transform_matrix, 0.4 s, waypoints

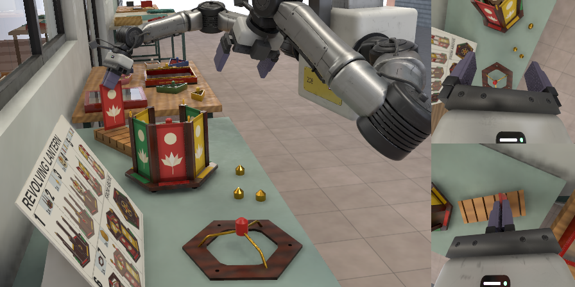R 632 -436 200, 51 21 -83, 38 -93 0, 3. L 402 194 350, 23 -54 -81, -97 -4 -24, 94. Base. Camera 768 1149 548, -28 -90 -35, -95 31 -3
right matrix: 0.769 0.378 0.515 0.632 0.316 -0.926 0.208 -0.436 0.555 0.003 -0.832 0.200; gripper: 0.003
left matrix: -0.101 -0.969 0.226 0.402 -0.842 -0.038 -0.539 0.194 0.530 -0.245 -0.812 0.350; gripper: 0.094
base: 0.000 0.000 0.000

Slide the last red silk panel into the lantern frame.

right matrix: 0.806 0.246 0.539 0.616 0.206 -0.969 0.134 -0.399 0.555 0.003 -0.832 0.291; gripper: 0.000
left matrix: -0.101 -0.969 0.226 0.402 -0.842 -0.038 -0.538 0.194 0.530 -0.245 -0.812 0.350
